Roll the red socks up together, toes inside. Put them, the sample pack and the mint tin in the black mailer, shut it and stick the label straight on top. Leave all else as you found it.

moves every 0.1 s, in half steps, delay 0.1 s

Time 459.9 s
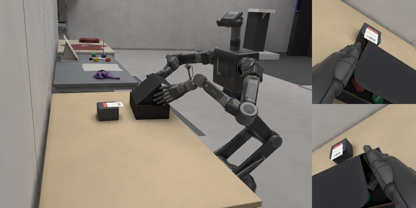C518 R508613697500550414402518510028t558604572i526643598m503652603r482642600l460623585e546587814 L522614653451551571574481565027t550394573i527356597m504347602r483355597l461378587e624616593

R513534504522494509500i501502498 L511528506477508496500t506505505
Rt497498504 L505516507
R507510495508494501500t498498504i501504495 L501506508492506499500t506505504
R505506493t497498504 Lt509505503
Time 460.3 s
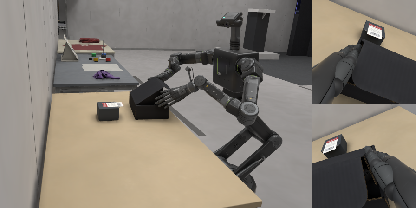C518 R509618700498559419401511511028t554605573i526643598m504653602r482645598l460623585e545587813 L524619653453560565575488565028t548394576i527357597m504346602r483355597l461378587e624616593

Rt499498504i501502497 Lt512505502
L499500508t513506501
Rt502498504i500502498
Lt511505500
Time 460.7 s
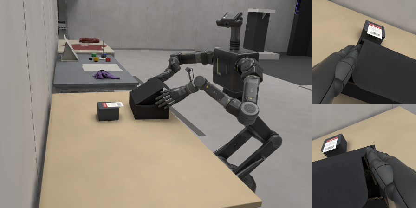C518 R509618700499560420401511510028t550605574i527643598m504653602r482645598l460623585e545587813 L524619653454560565575488565028t549395576i527357597m504346602r483355597l461378587e624616593

Rt502497504i500502497 Lt512505499
Rt504496504i500501499 L501496506t510504499
Rt505496504i500499501 Lt511504499
Rt507495504
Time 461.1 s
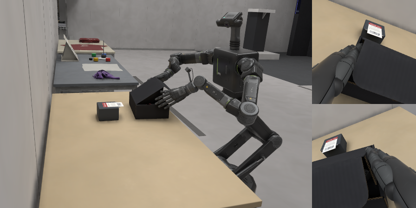C518 R509618700498560420401511510028t550606574i527645595m504653602r482645598l460623585e545587813 L524620653454560565575488565030t553396575i527357597m504346602r483355597l461378587e624616593

Rt508494504i500499501 Lt511504499
Rt508494505i500499500 Lt513506499
hold
hold
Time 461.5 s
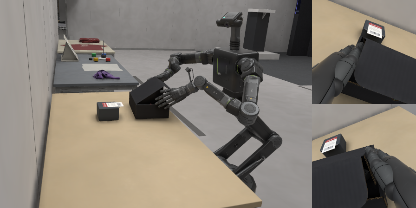C518 R509619700498560420401512511028t552605573i527644597m504653602r482645598l460623585e545587813 L524619652454560565575488564030t555396575i527357597m504346602r483355597l461378587e625616592

Rt509493505
Rt510492505 Lt508504500
Rt511492505 Lt507503500
hold
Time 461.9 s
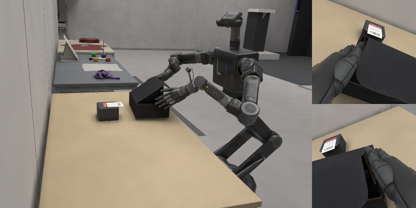C518 R509619700498559420401512511028t553605573i527643597m504653602r482645598l460623585e546587814 L524619652454560566575488565031t558398574i527357597m504346602r483355597l461378587e625616592

Rt511492505 Lt507503501
hold
Rt511492505 Ll500499499
Rt511492505 Ll499498498
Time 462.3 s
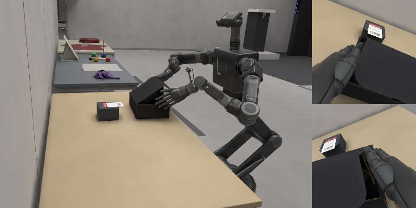C518 R509619700499559420401512511030t556603574i527643597m504653602r482645598l460623585e546587814 L524620652454560566575487565029t555396574i527357597m504346602r483355597l460378586e625616592

Lt510505501
Rt509492505 Ll499498498
R509500494t507493505 L501496504t510506502
R507500503t506493505 L503496495
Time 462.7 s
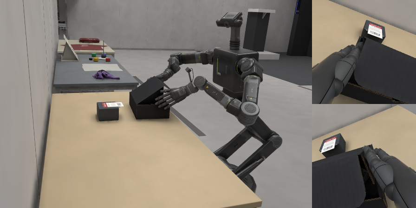C518 R509619700499559420401513511030t557603574i527643597m504653602r482645598l460623585e546587814 L524619652454560565575487565029t556396574i527357597m504346602r483355597l460376584e625616592

R505500515t506494505 L505494479l500501500e512478484
R498500527 L507490466l501501501
R491492534t501497504 L499472458t505503501
R485480535t498500502 L493452457t503501500
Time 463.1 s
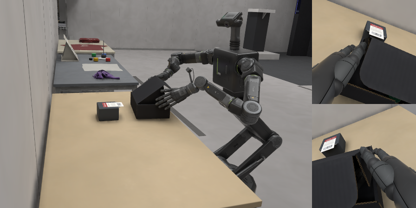C518 R509619703500560420401512509036t563597578i527643597m504653602r482645598l460623585e548585818 L525619648454560565576488564034t562400575i527357597m504346602r483355597l460377584e628612589

R476456528t497503498 L479426459t498498499
R469440521t497505496 L472412464t493496499
R466424516t497505496 L465412471496504499500t492496499
R465420512t495504497 L464426480491510495500
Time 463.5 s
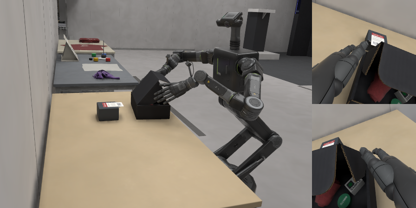C518 R505612708500560420401512508034t560600577i527643597m504653602r482645598l460623585e550581820 L522607641455561565576489564032t561399575i527357597m504346602r483355597l460377585e625606587

R468422505504498501500e489460492 L462452490484522488500
R473430494510494500500t497502499 L459476499475532484500
R482444477522490500500 L458496505471540483500
R490456461530486499500t498501500 L459506509466542481500
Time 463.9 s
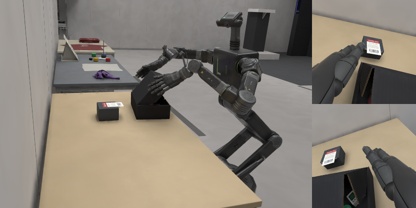C518 R498598709502563422401511507030t556603575i527643597m504653602r482645598l460623585e548574819 L515598638467570564583489554030t556396574i527357597m504346602r483355597l460377585e613599587

R498466450538482500500t501500500 L460512513466542479500
R501470445540480499500 L460512513466542479500
R505472442542480499500 L460510515466544481500
R507474442542480499500 L460510515465544482500
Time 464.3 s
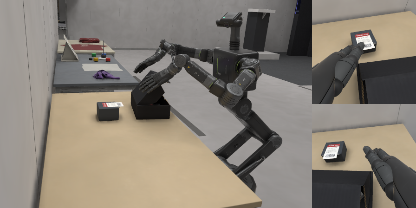C518 R497592701510579439401512499030t557604574i527643597m504653602r482645598l460623585e539566806 L507600640495585553594486532030t556396574i527357597m504346602r483355597l460377585e598592593

R507474442545480501500t498501500 L460512515465544482500
R505474442545478501500 L460514517464544480500
R504474440543478501500e482440389 L460514517464544480500
R504476440542480499500t501500500e489448384 L460514517465542482500
